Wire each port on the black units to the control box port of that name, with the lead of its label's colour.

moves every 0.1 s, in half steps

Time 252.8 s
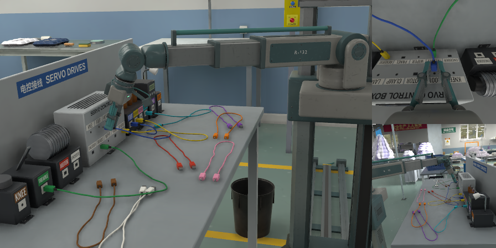C517 R437606595464593511471500404014e482554596

R490498503498500494500
R487498504497500490500
R487498504
R486500502
R486500502
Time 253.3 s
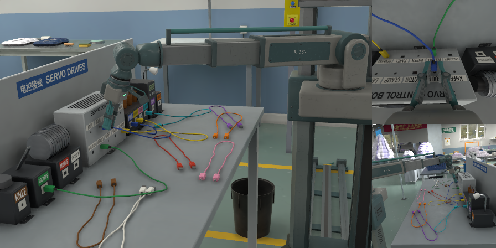C517 R435606596468594509471500404014e477553597

R484500503
R485500505
R483500506
R481500506
R478500505501500504500
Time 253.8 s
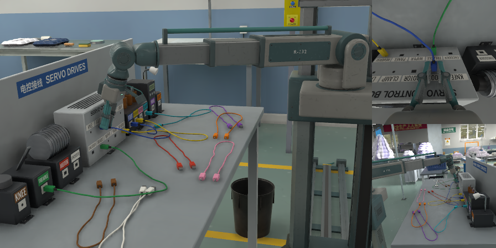C517 R433606597469595509471500404014e474553598

R478502505
hold
hold
R494500502
R502500499501500502500
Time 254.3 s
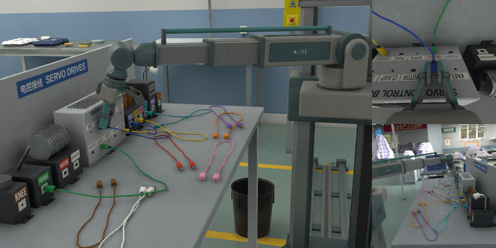C517 R432606597469595510471500404014e474553598

hold
R502500499
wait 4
R504500499
hold
hold
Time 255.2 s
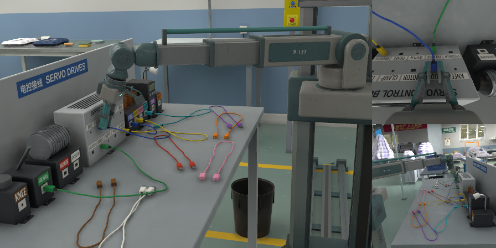C517 R432606597468594510471500404014e474553598

R504500499499500498512
hold
hold
hold
hold
hold
